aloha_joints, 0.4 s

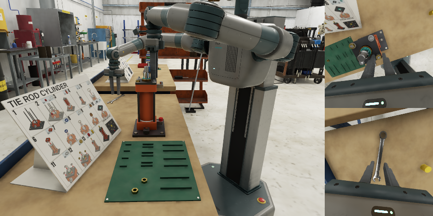R joints 110 82 -125 95 -89 74 -29, 483 -627 45, 0 0 -100, -66 76 0, 34. L joints 100 3 -83 101 -79 95 -123, 475 -107 247, 0 0 -100, -67 -74 0, 25. Torso joints 637. Base. Camera 962 745 430, -50 -80 -33, -85 53 1
[1.754, 0.056, -1.449, 1.764, -1.371, 1.666, -2.148, 0.20, 1.912, 1.435, -2.184, 1.660, -1.548, 1.289, -0.507, 0.27, 0.637, 0.000, 0.000, 0.000]

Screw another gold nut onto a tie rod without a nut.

[1.827, 0.062, -1.390, 1.717, -1.298, 1.722, -2.144, 0.24, 1.912, 1.435, -2.184, 1.660, -1.548, 1.290, -0.506, 0.27, 0.637, 0.000, 0.000, 0.000]
